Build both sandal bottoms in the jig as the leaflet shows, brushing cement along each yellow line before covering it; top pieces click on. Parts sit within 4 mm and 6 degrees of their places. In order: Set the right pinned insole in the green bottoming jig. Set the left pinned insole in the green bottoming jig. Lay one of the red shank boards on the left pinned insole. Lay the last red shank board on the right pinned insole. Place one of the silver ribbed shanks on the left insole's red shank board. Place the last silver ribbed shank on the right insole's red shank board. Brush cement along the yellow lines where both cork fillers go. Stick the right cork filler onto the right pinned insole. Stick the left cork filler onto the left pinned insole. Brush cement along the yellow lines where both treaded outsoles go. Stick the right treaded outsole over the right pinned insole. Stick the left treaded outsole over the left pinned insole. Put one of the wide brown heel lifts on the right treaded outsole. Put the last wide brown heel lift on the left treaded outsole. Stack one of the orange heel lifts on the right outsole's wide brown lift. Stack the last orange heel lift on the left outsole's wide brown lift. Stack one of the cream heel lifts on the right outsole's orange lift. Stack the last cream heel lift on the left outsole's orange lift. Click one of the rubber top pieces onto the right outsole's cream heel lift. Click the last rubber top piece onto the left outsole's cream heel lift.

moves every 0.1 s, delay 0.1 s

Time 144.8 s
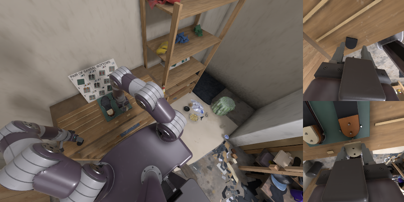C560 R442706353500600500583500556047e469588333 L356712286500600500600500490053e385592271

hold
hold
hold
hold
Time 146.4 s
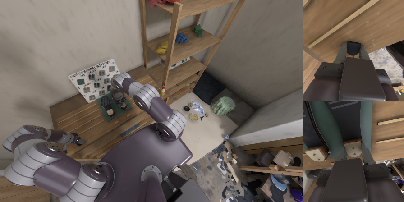C560 R433712365501600499583500556047e467601338 L355724284500600499599500488040e382603271

R502500500500500500509 L502500499500500500490
hold
hold
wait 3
R503488500 L506489503500498500500
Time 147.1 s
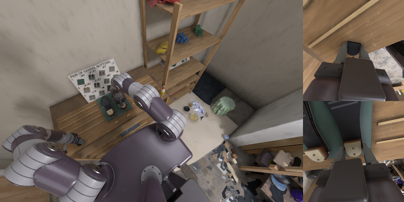C560 R433712365501600499583500556056e467601338 L355724284500600499599499488040e382603271

R507478501500498500500 L513480508500496500500
R524480507500487500500 L526479520500492500500
R542492513500476500497 L539485530500488500500
R551501517500470500500 L546488537500486500500
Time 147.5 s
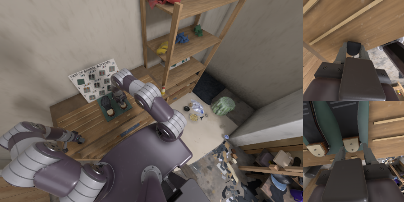C560 R437705367501600499579500561056e470594339 L360718288500600499600500495040e386597274

R553505518500469500500 L547490538501485500500
R554507517500469500500 L547491537501485499500
R554507517500469500500 L546491537501485499500
R553507517501470500500 L547490537500485499500
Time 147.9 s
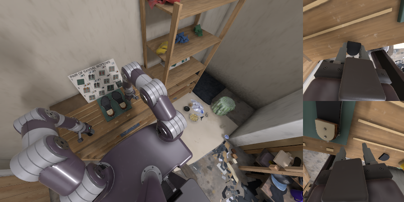C560 R458706373500600499545501589053e481590346 L378714302500600499599501515040e398591285

R553507517501471500500 L547490537500486499500
R554507517500471499500 L547490538501485499500
R554506518500469499500 L547491538501484499500
R551506516501469500500 L545491537501485500500
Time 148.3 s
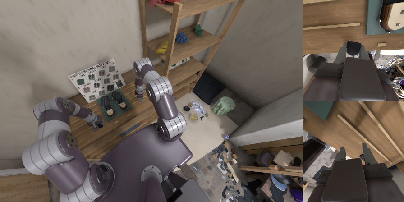C560 R482709381500600500498500600053e498591354 L399709319500600499592501539040e416588296

R547507515501471500500 L542492534501486500500
R537506512500477500500 L533494526501489499500
R525504508500485499500 L523496518500492499500
R513502505501492499500 L512498510500496499500
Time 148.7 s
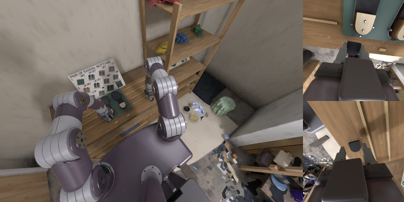C560 R498711386499600500464500593053e506592358 L412706330499600499585501553040e424587300

hold
hold
hold
R501510501500501500500 L495501510
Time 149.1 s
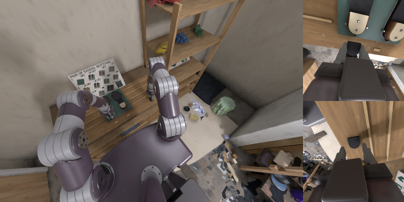C560 R501711387500600500458500591053e509593358 L415705333500600499583500556040e426587301

R501519501 L488503520
R501524501 L483504527
R500524501500501501500 L482504528500501500500
R501520501 L486504522
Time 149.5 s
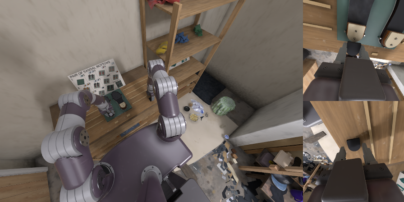C560 R501717387500600500458500591053e508598359 L411706340501600499583500556040e424592303

R502514500 L492504513
R502507500500500500500 L497505506
R501503500500500500460 L500507502
R501501500500500500460 L501508500
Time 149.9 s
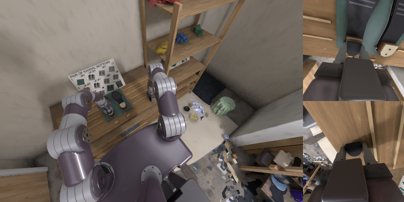C560 R501723387500600500459500591053e508604360 L407708346501600499583500556041e422598305

R501502500500500500460 L502509500
R501502500500500500490 L502511500
R501502500500500500490 L502512500
R501502500500500500490 L501513500
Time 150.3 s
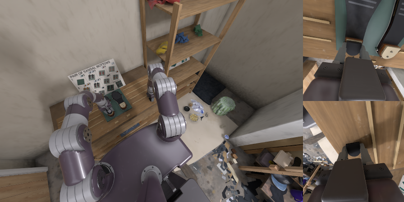C560 R500724388500600500459500591040e508604361 L406711347500600499583500556043e421601306

L501512500
L501506500
L501501500
L501500500
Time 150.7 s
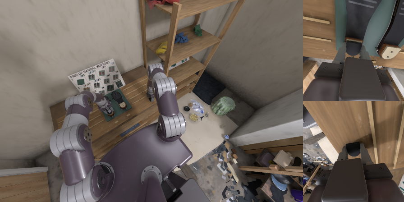C560 R500723388500600500459500591040e508604361 L406711347500600499583501556043e421600306

hold
hold
L502500501500500500510
L502500501500500500509
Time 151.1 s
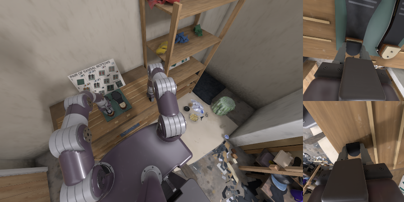C560 R500723387500600500459500591040e508604360 L406711346501600499583500556043e421600306

hold
hold
R500496500500501500500 L499494499
R497486498500503500500 L496483497
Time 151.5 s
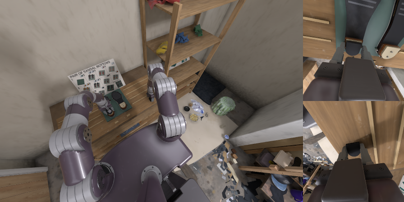C560 R501723387500600500459500591040e508604360 L406710347501600499583500556052e422600306

R487481491500510500500 L485475491
R472484481500520500500 L471474483
R461488474500528501500 L460476478500500501540
R457489472499530501500 L456477476500500501540
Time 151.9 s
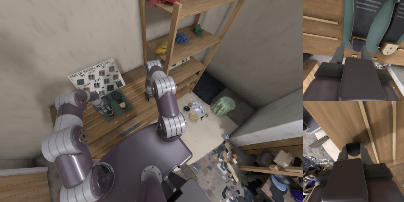C560 R492716382501600501478500598040e499595356 L397700342501600499583500556052e415589300

R457490472499531501500 L457477476499499501533
R457491473499531501500 L459477477
R456491473499530501500 L466481481
R456491473499528501500 L475486486
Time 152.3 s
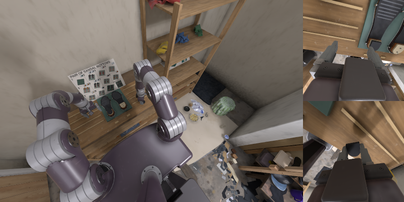C560 R474712371500600500522500597040e487591348 L380691333500600499583500556094e407582293

R456491473500528501500 L485492492
R456490474500530501500
R457491474500531501500 L500499499
R460492475499530501500
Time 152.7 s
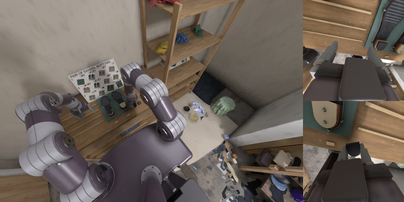C560 R455708360500600501560499580040e475588338 L374688330500600499583501556094e405581291

R467493479499525501500
R476494485499518501500
R486497491500511501500
R495500496
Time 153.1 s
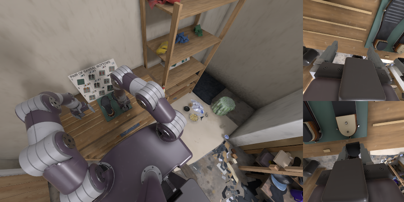C560 R442705353500600500582500557040e469587332 L374688330500600499583501556094e405581291

hold
hold
hold
R495501510
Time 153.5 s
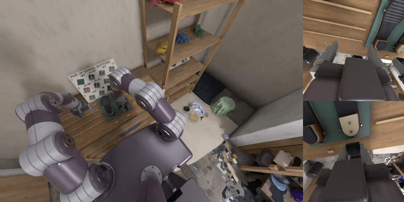C560 R441705352500600500584500555040e469587332 L374688330500600499583501556094e405581291

R489502520
R484503527
R484504527
R488504521500500500500
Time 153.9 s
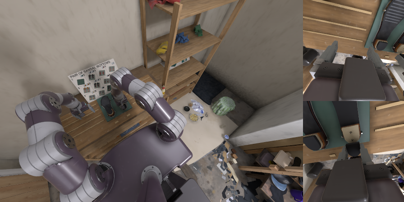C560 R437705359500600500584500555040e468591335 L374688330500600499583501556094e405581291

R494504513
R498505506
R500507502
R501508500
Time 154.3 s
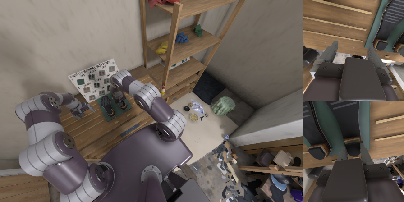C560 R433707365500600500584500555041e468596337 L374688330500600499583501556094e405581291

R502509499
R502511499
R502515500
R502513500
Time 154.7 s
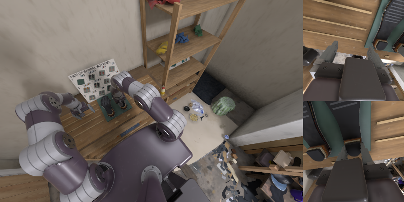C560 R433710366500600500584500555043e467599338 L374688330500600499583501556094e405581292

R502512500
R502506500
R503501499
R503500499
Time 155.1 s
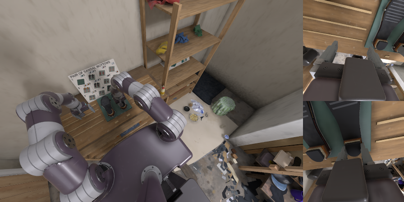C559 R432710366500600500584500555043e466599338 L374688330500600499583501556094e404582292

hold
hold
hold
hold
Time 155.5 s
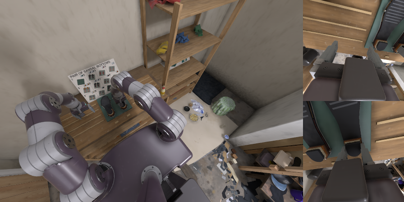C560 R433710365500600500584500555043e467598337 L374688330500600499583501556094e405581291

R502500500500500500510
R502500500500500500509
hold
R503492501
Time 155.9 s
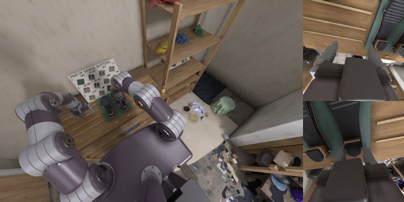C560 R433710365500600500583500555052e467598337 L374688330500600499583501556094e405581291

R506481504
R517475514
R530475525500500500540
R538476532500500500540
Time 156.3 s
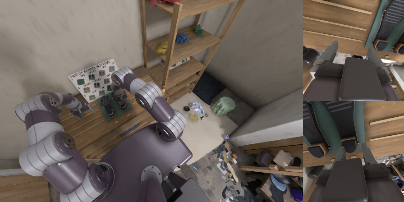C560 R438702369500600500584500555053e470592339 L374688330500600499583501556094e405581292

R540476533500500500527
R539477532
R537479531500500499500
R531483525
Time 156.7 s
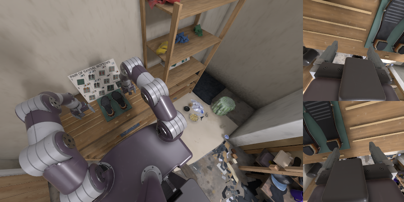C560 R453692382499600500583501555094e481584345 L374688330500600499583501556094e405581291

R523488518
R513494510
R506498504
hold
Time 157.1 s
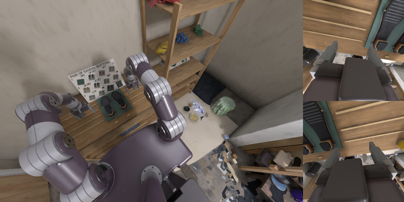C560 R461687389500600500583500555094e487581348 L374688330500600499583501556094e405581291

hold
hold
hold
hold
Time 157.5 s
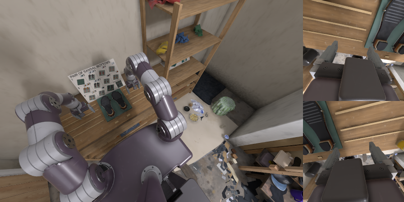C560 R461687389500600500583500555094e488581348 L374688330500600499583501556094e405581291

hold
hold
hold
hold
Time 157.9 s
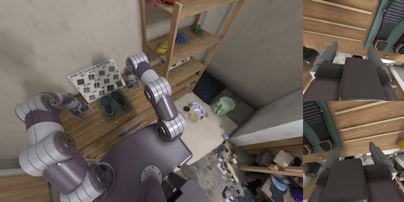C560 R461687389500600500583500555094e488581348 L374688330500600499583501556094e405581291

done
